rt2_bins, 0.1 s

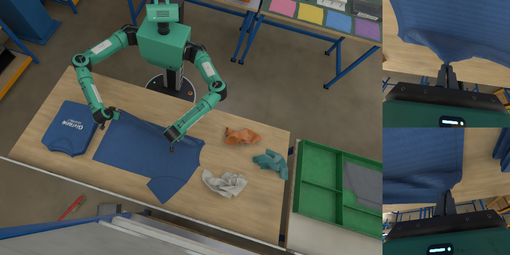R 601 -149 891, -57 0 -82, 0 -100 0, 3. L 649 284 967, -39 -1 -92, 1 -100 0, 4. Base. Camera 1056 410 2123, -38 -4 -93, -28 96 8

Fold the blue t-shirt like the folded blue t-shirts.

0 122 128 129 128 128 128 253 114 128 131 128 128 128 255 128 128 128
